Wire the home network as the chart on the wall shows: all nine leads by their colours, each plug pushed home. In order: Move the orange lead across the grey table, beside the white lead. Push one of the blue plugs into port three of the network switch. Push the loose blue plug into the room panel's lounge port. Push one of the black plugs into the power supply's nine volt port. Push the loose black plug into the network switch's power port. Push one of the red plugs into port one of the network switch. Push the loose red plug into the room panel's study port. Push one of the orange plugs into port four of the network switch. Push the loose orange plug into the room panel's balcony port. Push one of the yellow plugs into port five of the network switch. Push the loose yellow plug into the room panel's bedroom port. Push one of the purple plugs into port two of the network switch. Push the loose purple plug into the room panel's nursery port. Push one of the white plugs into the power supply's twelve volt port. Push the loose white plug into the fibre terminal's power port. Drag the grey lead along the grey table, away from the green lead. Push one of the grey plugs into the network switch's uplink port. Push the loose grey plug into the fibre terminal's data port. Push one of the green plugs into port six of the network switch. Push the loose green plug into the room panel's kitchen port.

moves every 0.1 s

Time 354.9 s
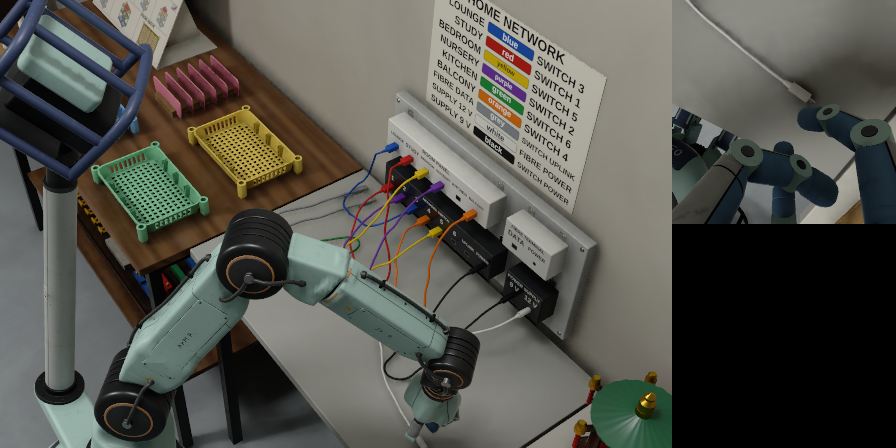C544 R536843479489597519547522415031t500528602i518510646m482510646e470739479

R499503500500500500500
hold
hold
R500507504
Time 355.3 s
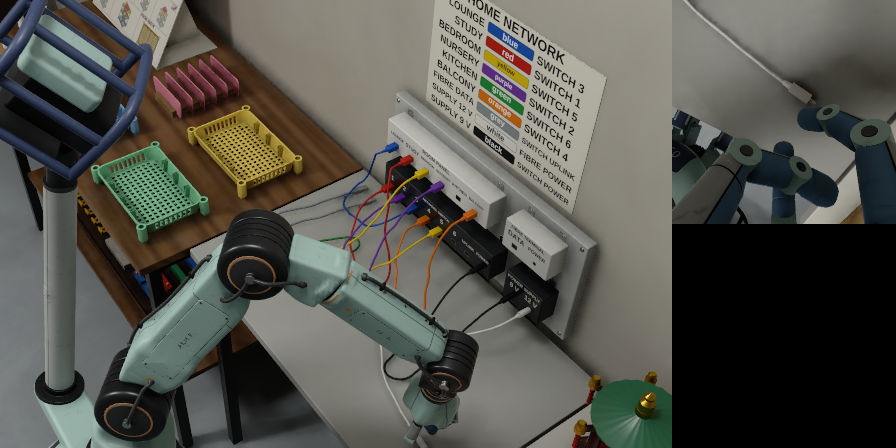C544 R536844479489597519547522415031t500528602i518510646m482510646e470739479

R499514508
R499519511500501500500
R499523513500502499500
R498524512
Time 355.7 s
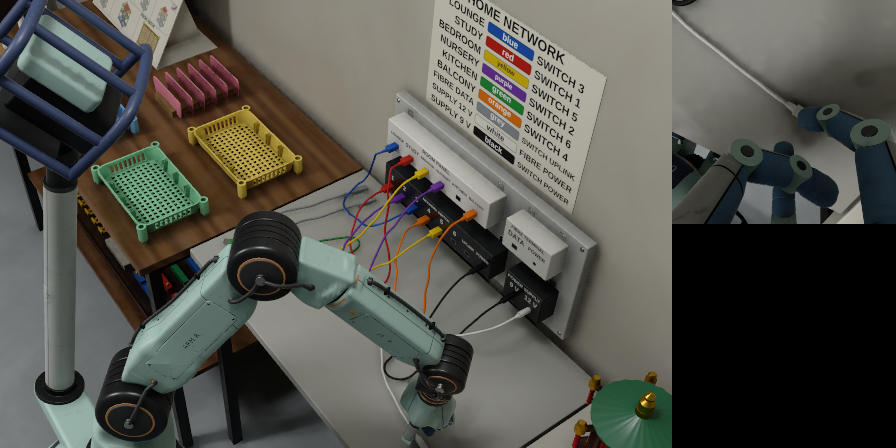C544 R535853484490598519546522414031t500528602i518510646m482510646e473741480

R498524510500501500500
R499519505
R500513502
R500507500
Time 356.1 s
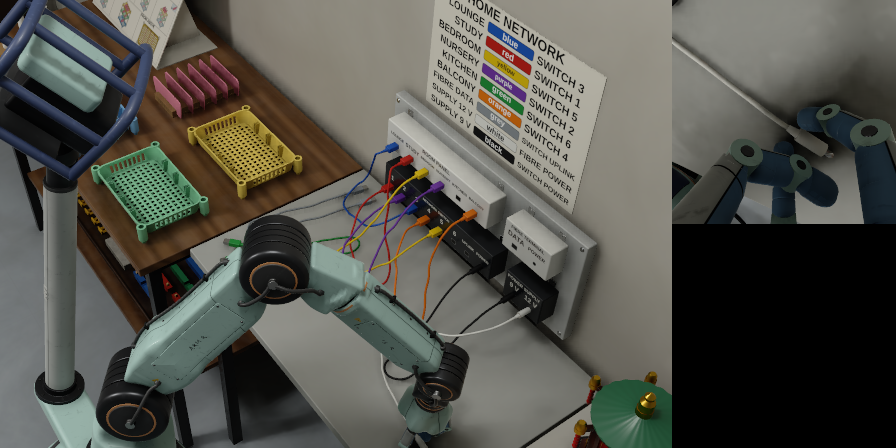C544 R535860486489598519545522414031t500528602i518510646m482510646e476744481

hold
Ri500501501m499502501
Ri500502502m499503501
Ri490496501m509497501
Ri479489488m518491494
Rm516491494
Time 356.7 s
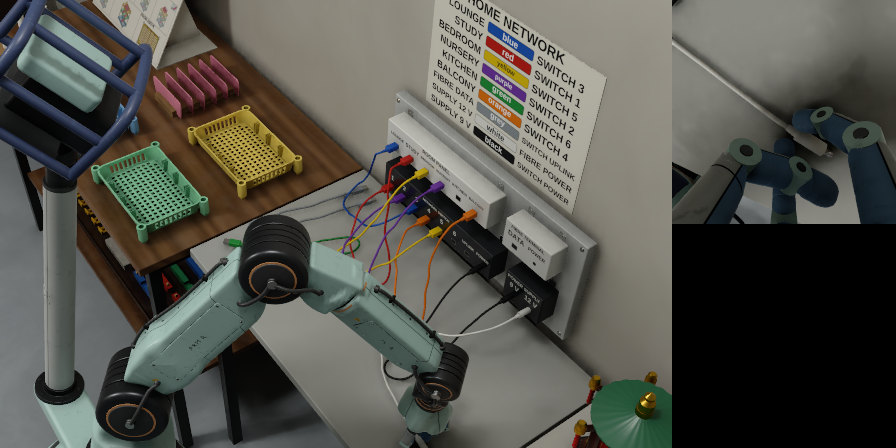C544 R535861486490598519545522414021t500528602i511506646m488507646e476744481

Ri485492487m511494494
Ri489497492m508499496
Ri489499493m508501497
Ri489500494m508502498
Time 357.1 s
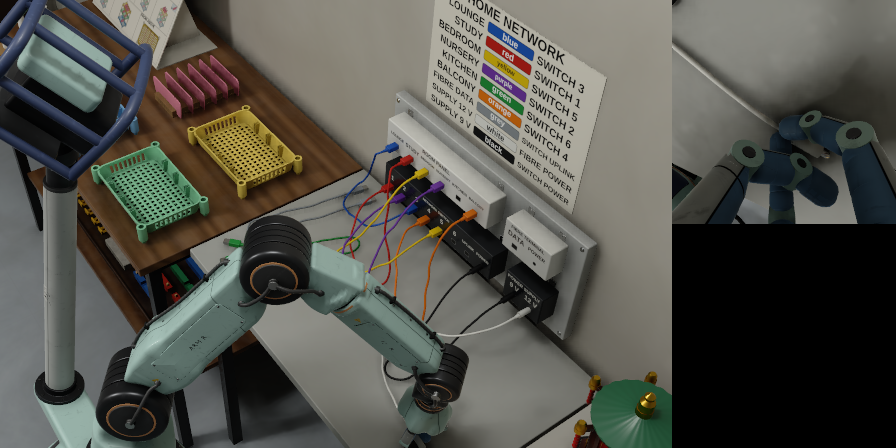C544 R535861486490598520545522414014t500528602i507501641m491502644e477744481

hold
Rm508501497
Ri489498493
hold
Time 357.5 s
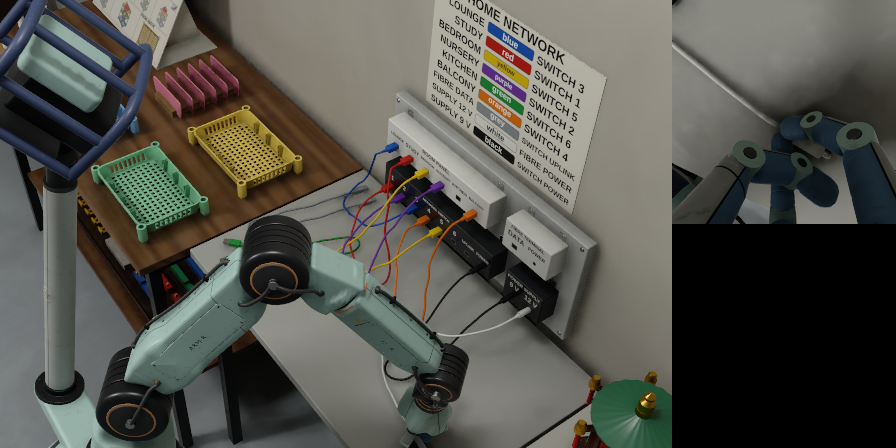C544 R535861486490598520545522414014t500528602i507502641m491503644e477744481

hold
Ri483492486m516492488
Ri481492484m517492487
Ri481493485m516493488
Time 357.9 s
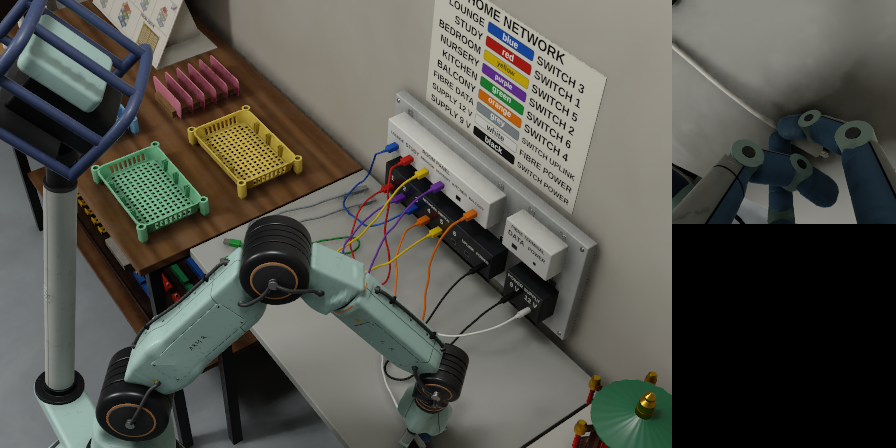C544 R535861486490598520545522414013t500528602i507498640m493499642e477744481

Ri482497487m514499492
Ri482498488m513501494
Rm512501495
hold
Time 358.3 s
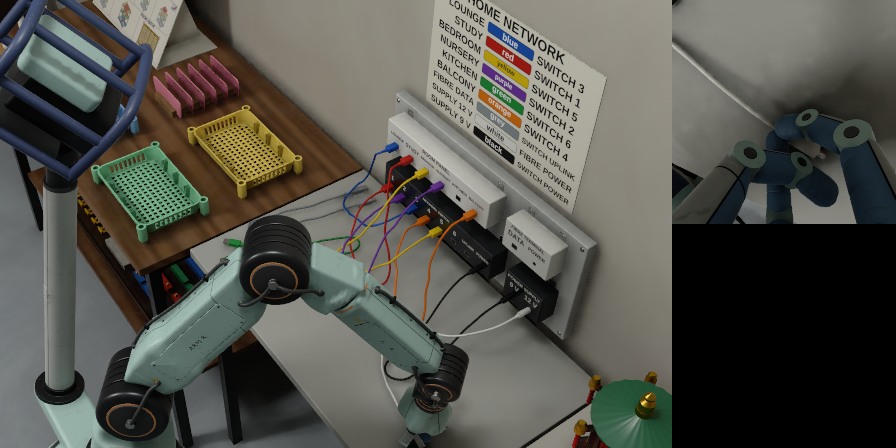C544 R535861486490598520545522414013t500528602i507498640m493498641e477744481

hold
hold
hold
hold
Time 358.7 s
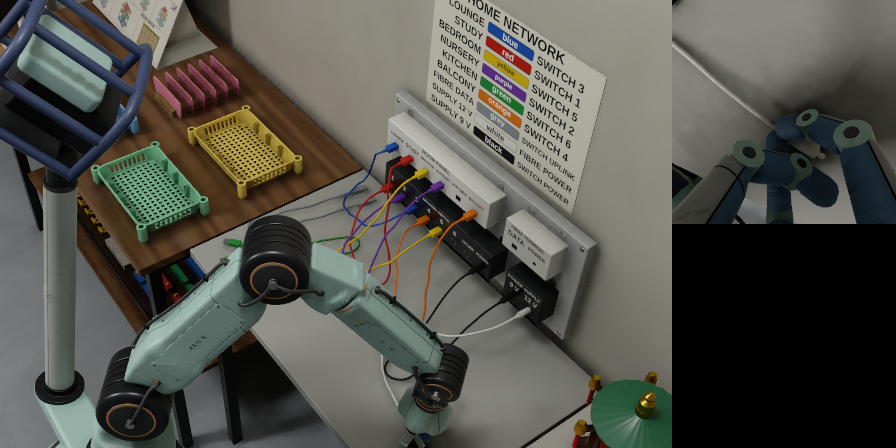C544 R535861486490598520545522414013t500528602i507498640m493498641e477744481

hold
hold
hold
hold
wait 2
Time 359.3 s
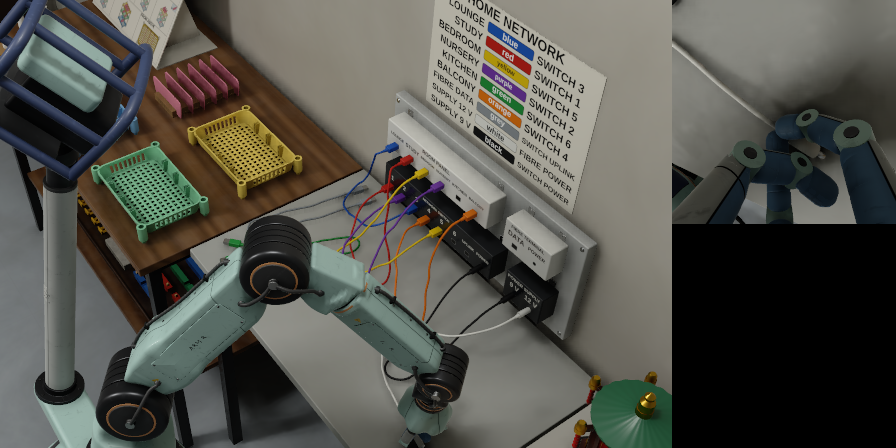C544 R535861486490598520545522414013t500528602i507498640m493498641e477744481

hold
hold
hold
hold
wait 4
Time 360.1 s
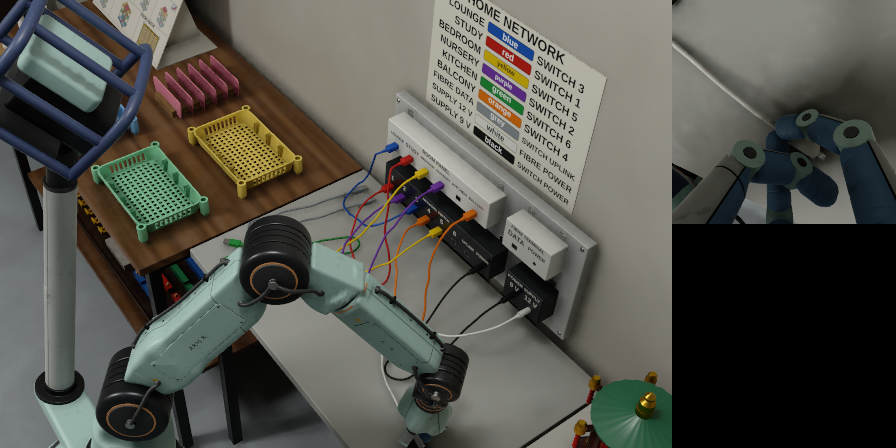C544 R535861486490598520545522414013t500528602i507498640m493498641e477744481

hold
hold
hold
hold
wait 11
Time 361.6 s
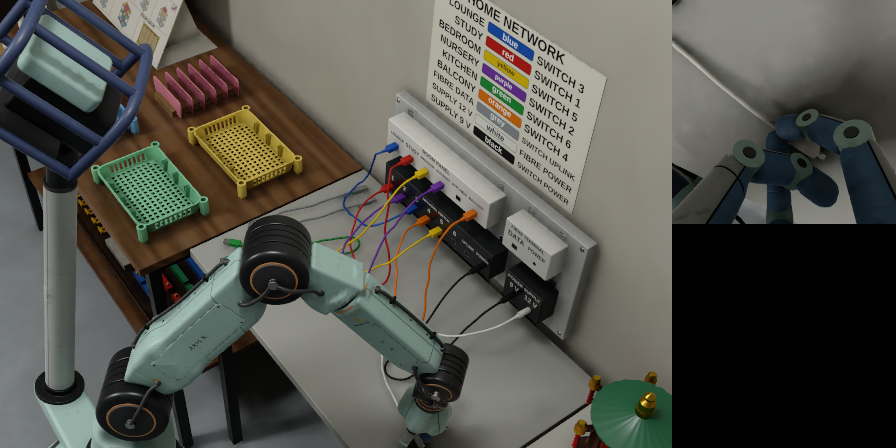C544 R535861486490598520545522414013t500528602i507498640m493498641e477744481

hold
hold
hold
hold
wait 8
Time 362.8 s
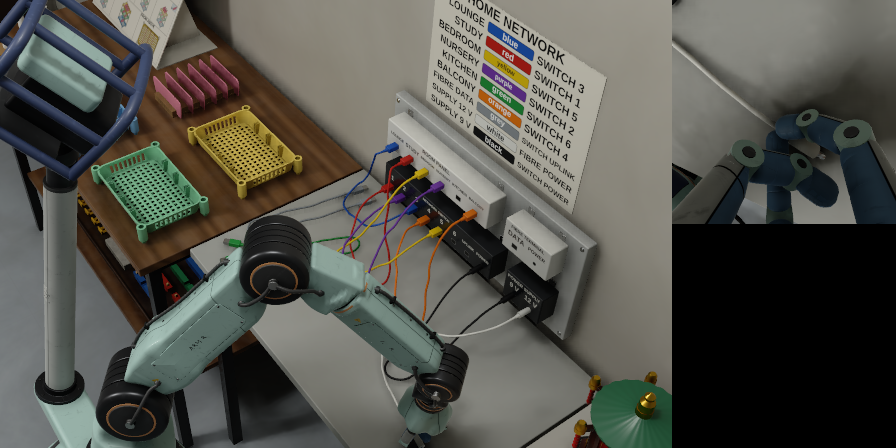C544 R535861486490598520545522414013t500528602i507498640m493498641e477744481

hold
hold
hold
hold
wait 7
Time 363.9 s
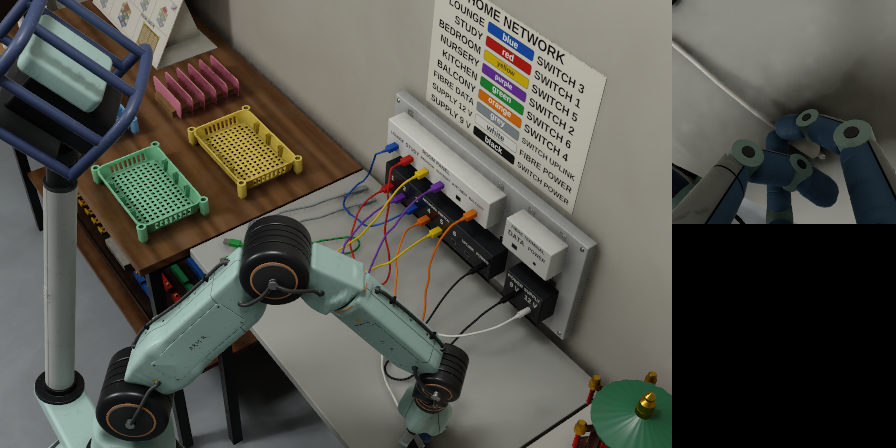C544 R535861486490598520545522414013t500528602i507498640m493498641e477744481

hold
hold
hold
hold
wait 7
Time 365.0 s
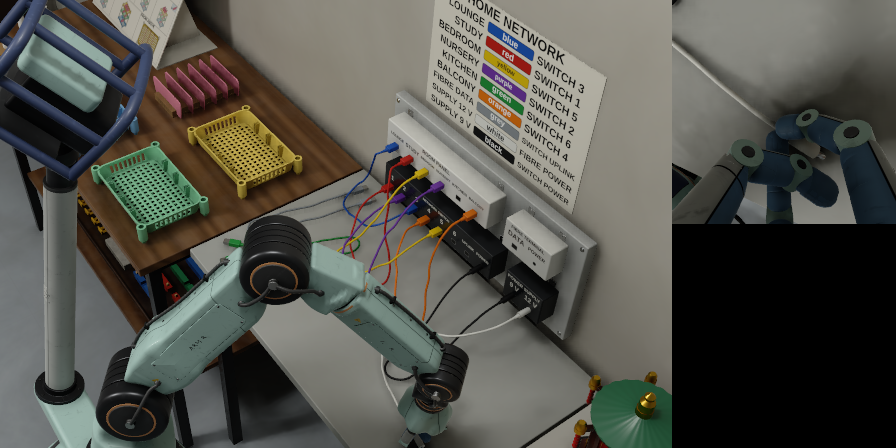C544 R535861486490598520545522414013t500528602i507498640m493498641e477744481

hold
hold
hold
hold
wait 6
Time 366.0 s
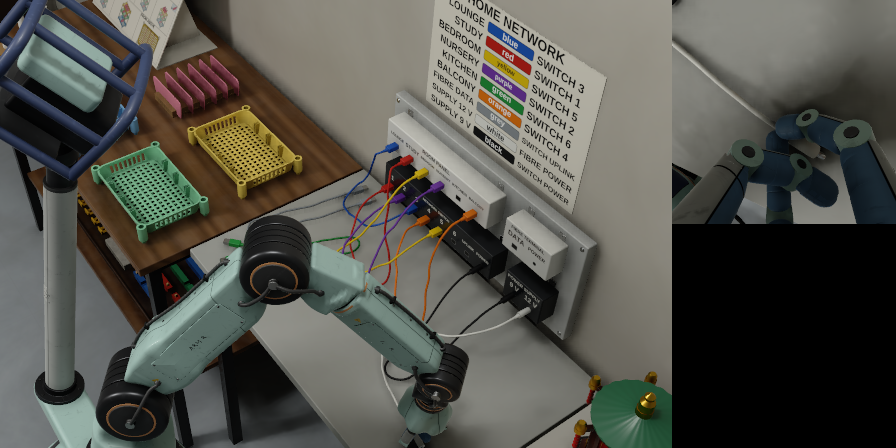C544 R535861486490598520545522414013t500528602i507498640m493498641e477744481

hold
hold
hold
hold
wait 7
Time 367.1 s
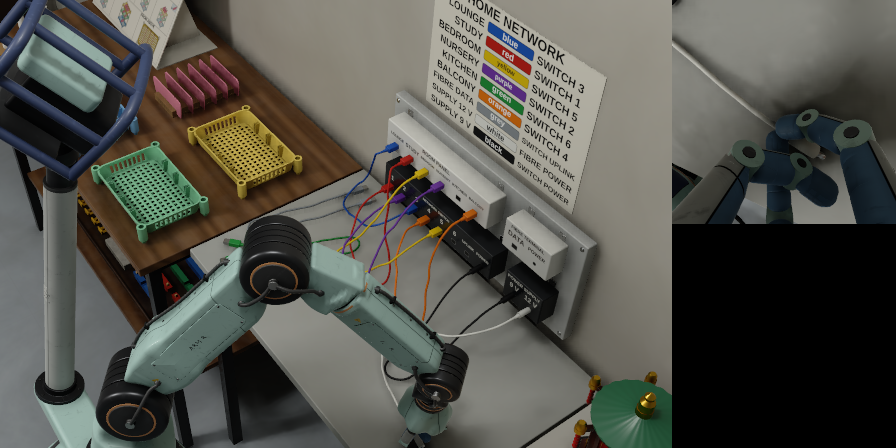C544 R535861486490598520545522414013t500528602i507498640m493498641e477744481

hold
hold
hold
hold
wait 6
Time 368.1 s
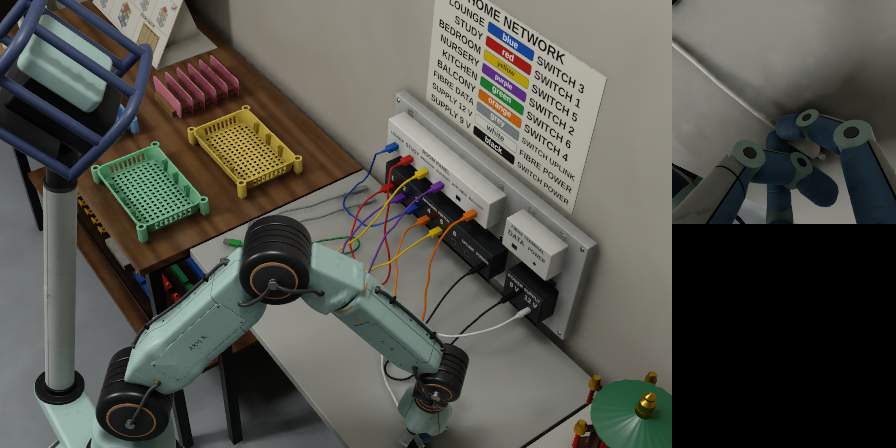C544 R535861486490598520545522414013t500528602i507498640m493498641e477744481

hold
hold
hold
hold
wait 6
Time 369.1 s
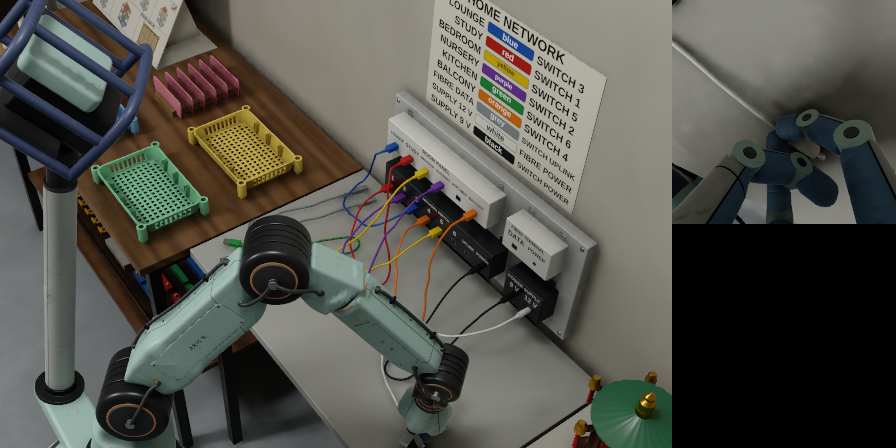C544 R535861486490598520545522414013t500528602i507498640m493498641e477744481

hold
hold
hold
hold
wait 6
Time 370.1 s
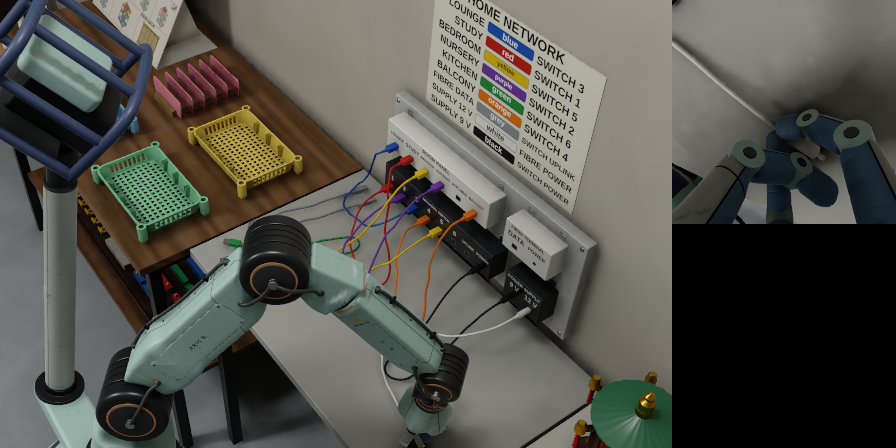C544 R535861486490598520545522414013t500528602i507498640m493498641e477744481

hold
hold
hold
hold
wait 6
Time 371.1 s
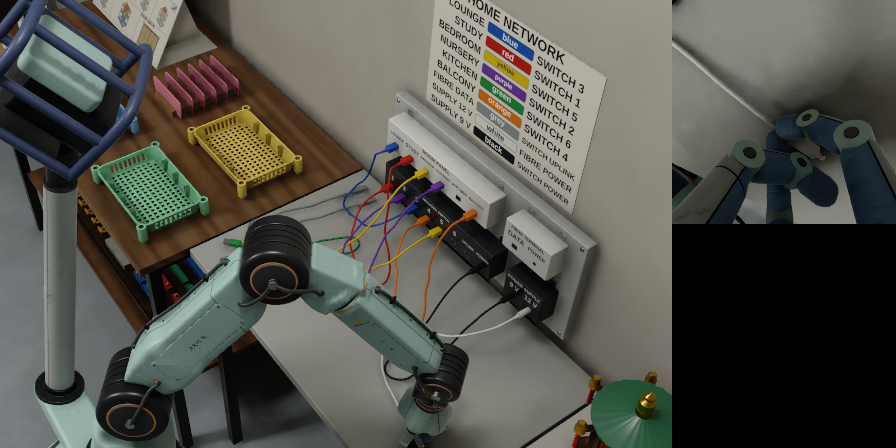C544 R535861486490598520545522414013t500528602i507498640m493498641e477744481

hold
hold
hold
hold
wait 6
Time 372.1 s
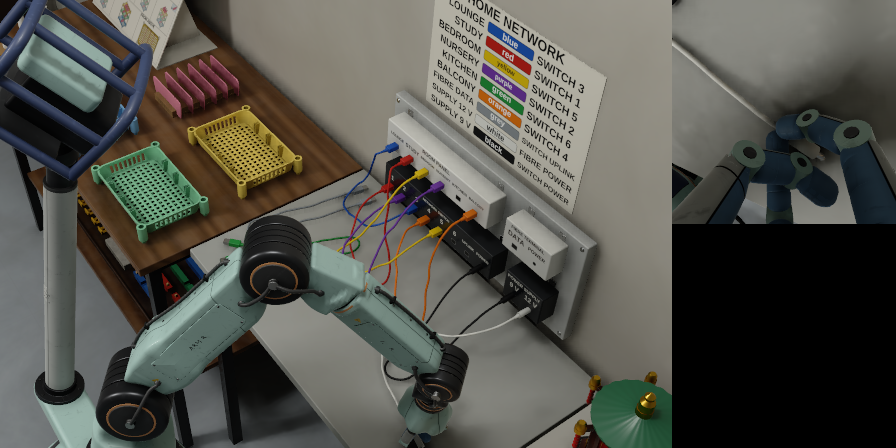C544 R535861486490598520545522414013t500528602i507498640m493498641e477744481

hold
hold
hold
hold
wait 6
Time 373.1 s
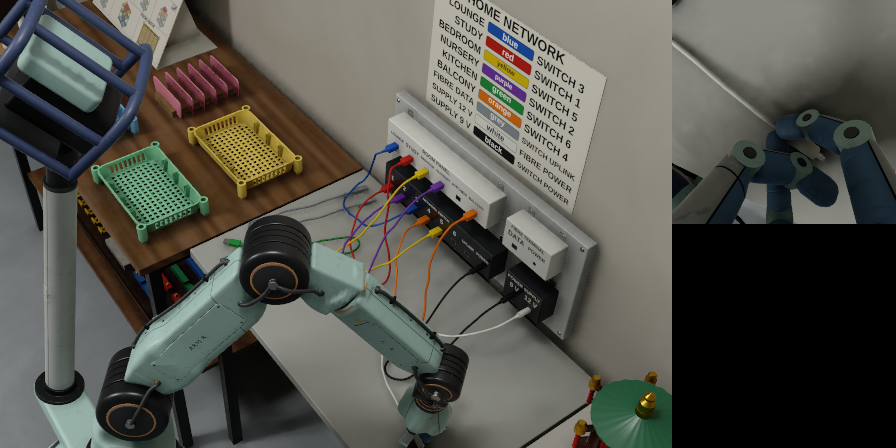C544 R535861486490598520545522414013t500528602i507498640m493498641e477744481

hold
hold
hold
hold
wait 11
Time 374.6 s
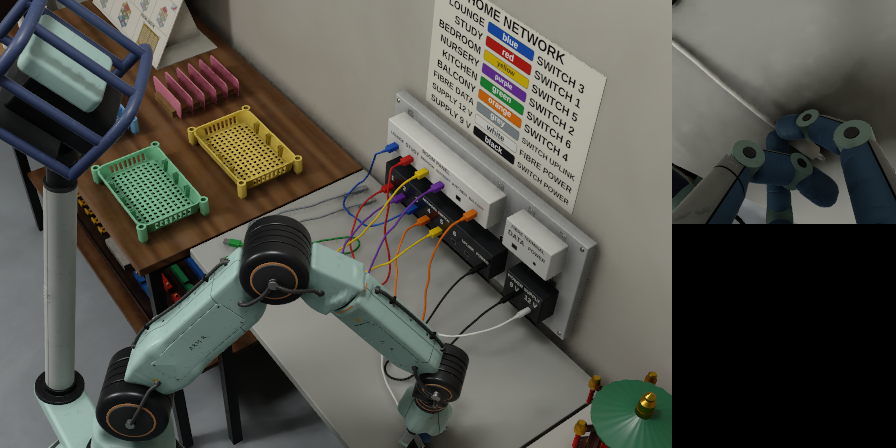C544 R535861486490598520545522414013t500528602i507498640m493498641e477744481

hold
hold
hold
hold
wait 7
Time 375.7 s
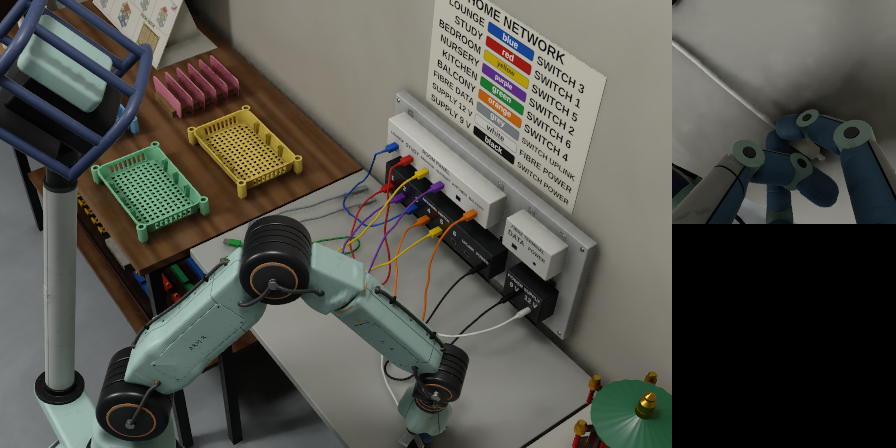C544 R535861486490598520545522414013t500528602i507498640m493498641e477744481

hold
hold
hold
hold
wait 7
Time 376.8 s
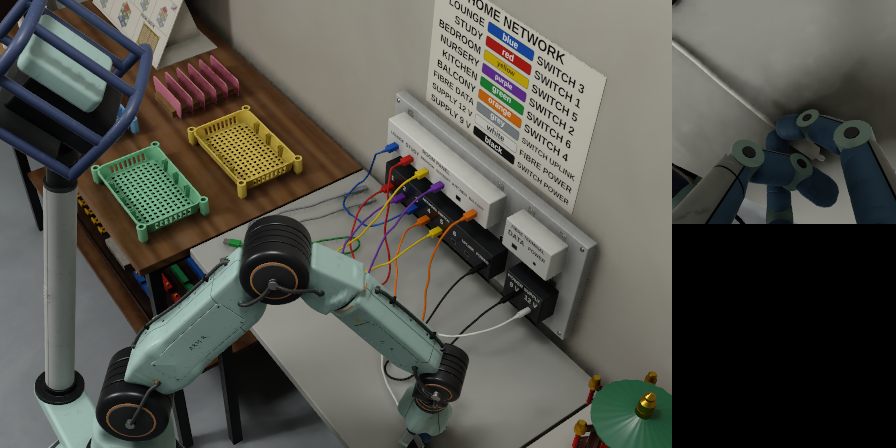C544 R535861486490598520545522414013t500528602i507498640m493498641e477744481

hold
hold
hold
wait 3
R500498500
